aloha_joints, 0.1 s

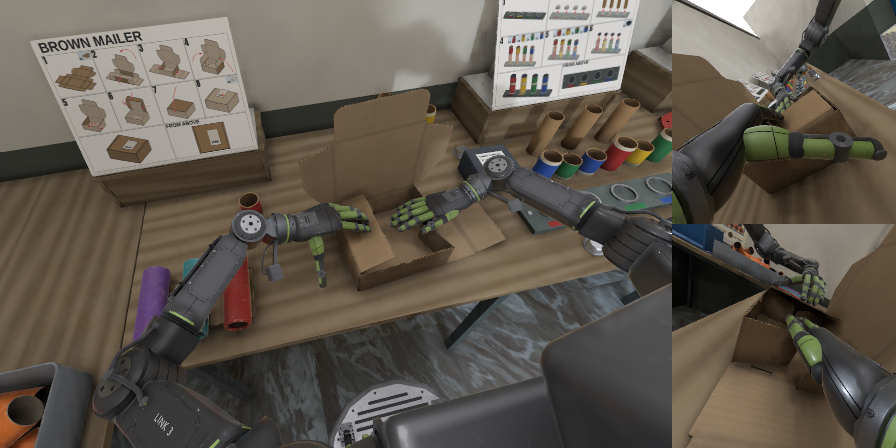R joints 54 39 -65 68 127 -73 -76, 469 -129 14, -23 39 -89, 4 92 39, 28, tips 51 105 75, 27 144 97, 4 153 102, -18 144 98, -40 123 84. L joints 48 47 -57 92 125 -51 -72, 465 86 80, 5 -53 -84, -8 84 -54, 96, tips 107 15 71, 21 -106 124, 4 -107 125, -12 -107 122, -27 -101 104. Torso joints 383. Base. Camera 82 173 686, 58 -10 -81, -21 -98 -3
[0.836, 0.816, -0.993, 1.606, 2.186, -0.898, -1.251, 1.00, 0.107, 0.015, 0.071, 0.021, -0.106, 0.124, 0.004, -0.107, 0.125, -0.012, -0.107, 0.122, -0.027, -0.101, 0.104, 0.951, 0.678, -1.129, 1.179, 2.224, -1.281, -1.328, 0.29, 0.051, 0.105, 0.075, 0.027, 0.144, 0.097, 0.004, 0.153, 0.102, -0.018, 0.144, 0.098, -0.040, 0.123, 0.084, 0.383, 0.000, 0.000, 0.000]

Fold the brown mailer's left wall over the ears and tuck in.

[0.834, 0.763, -1.054, 1.569, 2.087, -0.858, -1.223, 1.00, 0.107, 0.016, 0.070, 0.022, -0.106, 0.124, 0.005, -0.108, 0.126, -0.012, -0.107, 0.122, -0.028, -0.104, 0.103, 0.948, 0.662, -1.140, 1.143, 2.228, -1.303, -1.318, 0.30, 0.053, 0.104, 0.075, 0.027, 0.143, 0.097, 0.004, 0.153, 0.102, -0.018, 0.145, 0.097, -0.040, 0.123, 0.085, 0.382, 0.000, 0.000, 0.000]
